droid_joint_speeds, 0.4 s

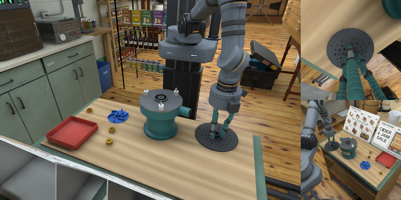R joints -33 0 48 111 -5 23 26, 485 278 847, 0 0 -100, 0 -100 0, 32. Torso joints 807. Base. Camera 1078 255 1334, -78 -34 -52, -38 92 -2

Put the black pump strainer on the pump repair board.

[0.00, 0.00, 0.00, 0.00, 0.00, 0.00, 0.00, 0.68, 0.000, 0.000, 0.000, 0.000]
